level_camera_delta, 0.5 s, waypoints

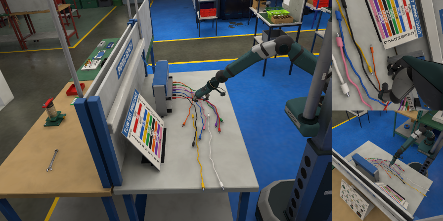R 148 852 1354, -6 91 41, -99 0 -15, 15, tips 17 26 106, 17 68 107, 7 43 74. Base. Camera 964, -5 55 83, 100 9 0

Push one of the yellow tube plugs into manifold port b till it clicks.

R453562515501499500501t500500500i500500500m500500500 B500500500
